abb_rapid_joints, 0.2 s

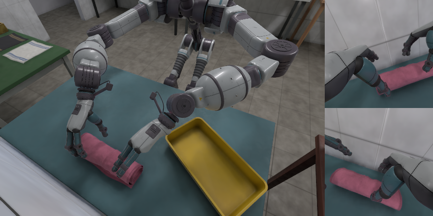R joints 117 21 -74 67 53 -51 55, 1045 26 113, 19 34 -92, 98 1 20, 92, tips 21 2 153, 30 114 155, 6 114 155. L joints 126 45 -95 83 47 -29 69, 1023 192 124, 41 -33 -85, -90 -1 -43, 119, tips 28 9 154, 30 -130 153, 6 -132 154. Torso joints 288. Base. Camera 1173 422 676, -55 -34 -76, -49 87 -3
T_ROB_R: MoveAbsJ [116.6,21.0,-73.9,67.1,53.4,-51.0,55.3], vmax, fine, tool0;
T_ROB_R: g_MoveTo 92.2;
T_ROB_R: Set_thumb [21.2,1.5,153.3];
T_ROB_R: Set_index [30.1,113.9,154.6];
T_ROB_R: Set_middle [5.6,114.4,154.5];
T_ROB_L: MoveAbsJ [126.1,45.1,-95.0,83.0,47.3,-28.8,68.8], vmax, fine, tool0;
T_ROB_L: g_MoveTo 119.0;
T_ROB_L: Set_thumb [27.7,9.1,153.6];
T_ROB_L: Set_index [30.2,-130.0,153.4];
T_ROB_L: Set_middle [5.7,-132.2,154.1];
Set_torso [287.6];
Set_base [0.0,0.0,0.0];

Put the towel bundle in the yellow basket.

T_ROB_R: g_MoveTo 92.1;
T_ROB_R: Set_thumb [21.3,1.6,153.3];
T_ROB_R: Set_index [30.1,114.4,154.6];
T_ROB_R: Set_middle [5.7,114.6,154.6];
T_ROB_L: MoveAbsJ [126.3,45.0,-95.3,82.8,48.4,-28.8,68.3], vmax, fine, tool0;
T_ROB_L: g_MoveTo 118.3;
T_ROB_L: Set_thumb [21.7,8.1,152.6];
T_ROB_L: Set_index [30.2,-125.0,154.3];
T_ROB_L: Set_middle [5.7,-128.2,154.1];
Set_base [0.0,-0.1,0.0];
